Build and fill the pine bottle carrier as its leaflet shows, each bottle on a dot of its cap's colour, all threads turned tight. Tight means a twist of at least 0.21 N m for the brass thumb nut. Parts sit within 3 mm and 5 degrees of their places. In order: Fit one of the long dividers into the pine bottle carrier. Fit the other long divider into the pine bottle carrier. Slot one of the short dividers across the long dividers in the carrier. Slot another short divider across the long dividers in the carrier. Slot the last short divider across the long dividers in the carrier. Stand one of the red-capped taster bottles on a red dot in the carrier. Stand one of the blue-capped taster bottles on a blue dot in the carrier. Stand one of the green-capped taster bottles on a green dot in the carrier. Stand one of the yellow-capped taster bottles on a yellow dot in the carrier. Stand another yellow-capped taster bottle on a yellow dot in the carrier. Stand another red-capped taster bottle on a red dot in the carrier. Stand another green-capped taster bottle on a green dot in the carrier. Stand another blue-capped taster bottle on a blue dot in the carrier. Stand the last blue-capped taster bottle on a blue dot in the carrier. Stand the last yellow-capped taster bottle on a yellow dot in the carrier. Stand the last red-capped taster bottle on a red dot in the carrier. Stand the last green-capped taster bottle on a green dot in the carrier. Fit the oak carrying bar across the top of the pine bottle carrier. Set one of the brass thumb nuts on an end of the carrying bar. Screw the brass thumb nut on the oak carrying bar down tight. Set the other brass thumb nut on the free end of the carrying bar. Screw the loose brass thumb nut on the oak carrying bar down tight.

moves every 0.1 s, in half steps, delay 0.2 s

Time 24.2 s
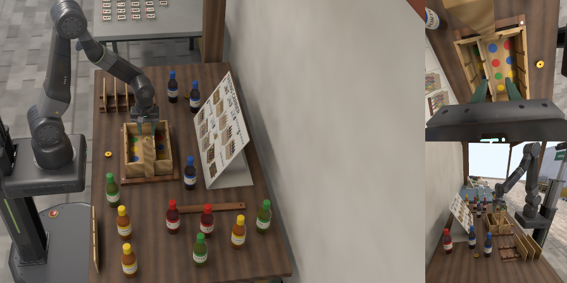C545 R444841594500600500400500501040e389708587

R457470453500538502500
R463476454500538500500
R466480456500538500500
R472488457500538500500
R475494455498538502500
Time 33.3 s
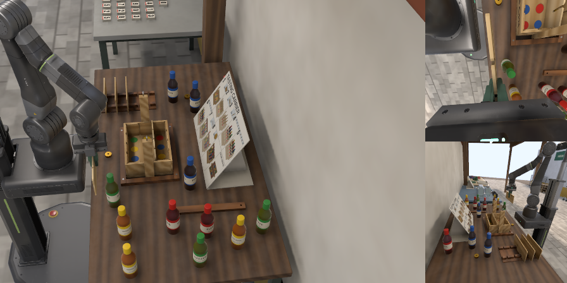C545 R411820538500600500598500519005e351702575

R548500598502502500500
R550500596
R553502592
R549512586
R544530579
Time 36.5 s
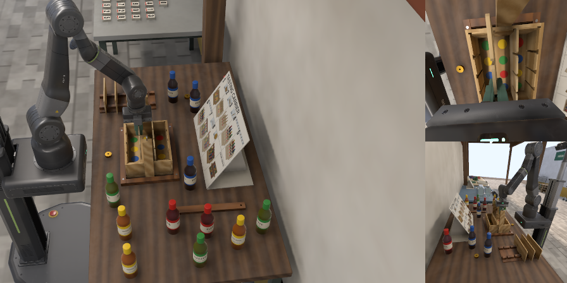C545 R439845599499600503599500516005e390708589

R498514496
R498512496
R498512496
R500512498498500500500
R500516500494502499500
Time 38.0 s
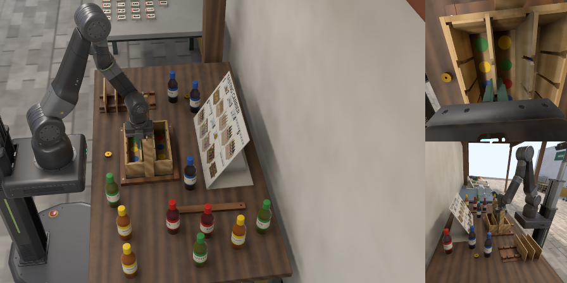C545 R439865598499600500599500516005e409719600

hold
R498500498500500500535
hold
hold
hold
hold
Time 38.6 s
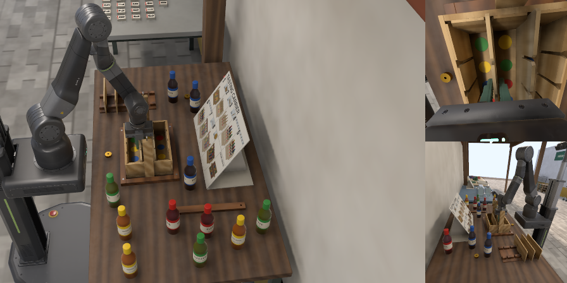C545 R439865598500600500599500516023e409719600

hold
R500494500
R500474500
R498450500
R496428500
R492416503
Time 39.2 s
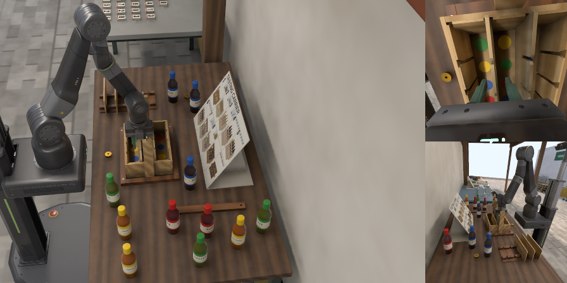C545 R440863598499600500599501516040e407717599

R474426515
R455446529
R439460548
R429468565
R430474577
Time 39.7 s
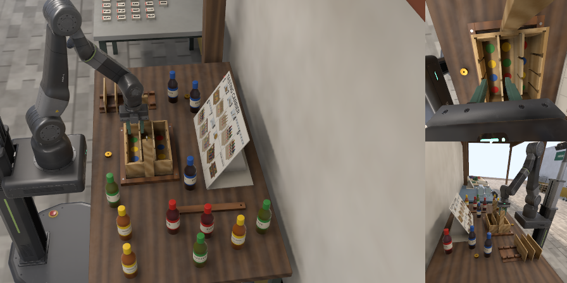C545 R434844602500600500599500516040e386707590

R439476586
R454480596
R465482603
R477482606
R487480607
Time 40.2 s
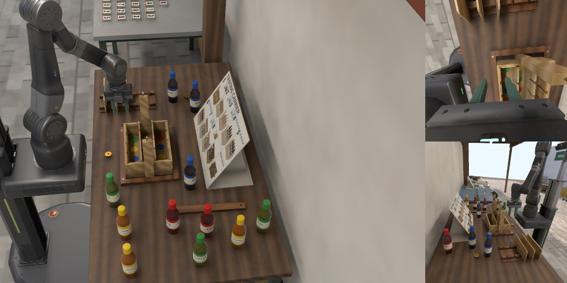C545 R417836624500600499599500516040e372704591

R495480608
R499482608
R501482609
R503480609
R501480607
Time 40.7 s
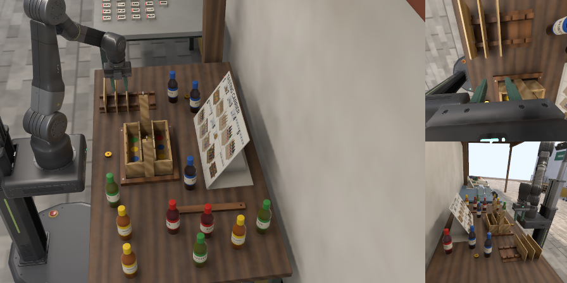C545 R414831657500600499599500516040e373708606

R499482604
R494486598
R491494586
R489514563
R492532541
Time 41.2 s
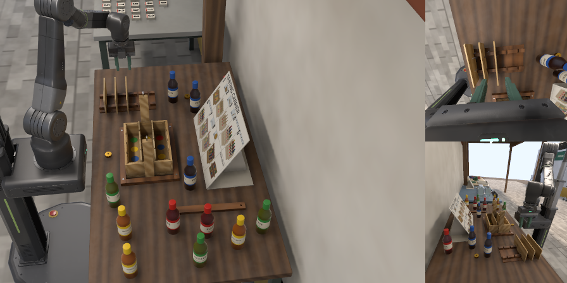C545 R413826686500600499599500516040e374715622

R496532522
R497522506
hold
hold
hold
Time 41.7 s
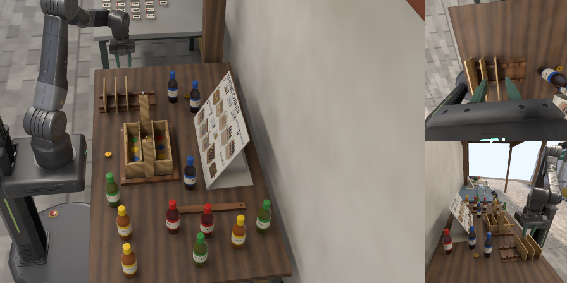C545 R412833694500600500599500516040e375719629

R500500498
R500502498
R500518498
R498540498
R500562500
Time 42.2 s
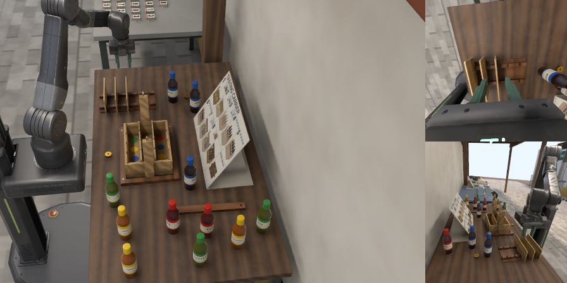C545 R412834694500600500599500516040e375720630

R500578500
R500586498
R498584498
R498572498
R498558498
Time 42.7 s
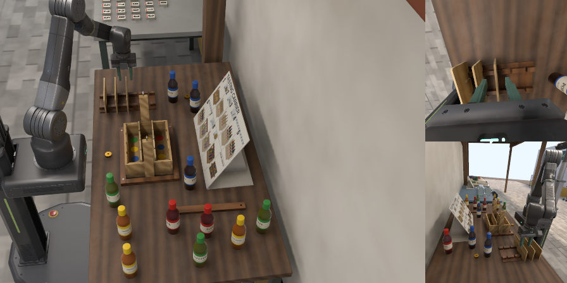C545 R412856694500600500599501516040e379729641

R500540498
R500522498
R500510498
hold
hold
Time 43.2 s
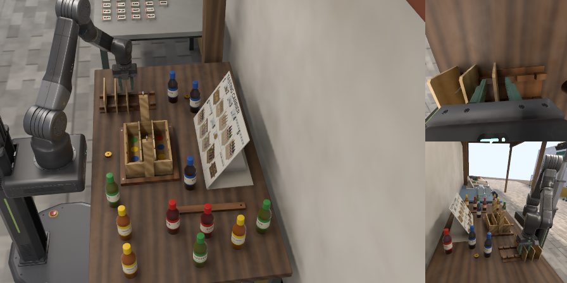C545 R412866694500600500599500516040e380734647

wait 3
R498498498500498498460
hold
R498498498500500500500
R500498498
hold
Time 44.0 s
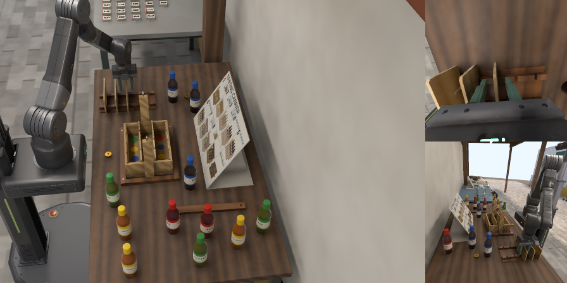C545 R412866694500600500599500517040e380734646

hold
hold
hold
R500494498
R500476498
R500452496
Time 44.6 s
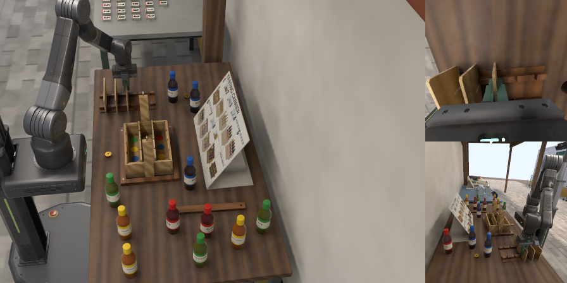C545 R412866694500600500599500517005e380734646

R502430482500498500500
R504418466500494500500
R503416452500490500500
R502424442500486500500
R500446428500480500500
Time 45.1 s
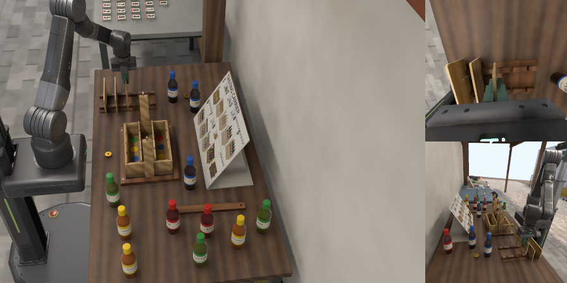C545 R412849689500600500598500520005e378722633

R495470415498476500500
R488486404498470500500
R482492402500466500500
R480494401500464500500
R480496405498464500500
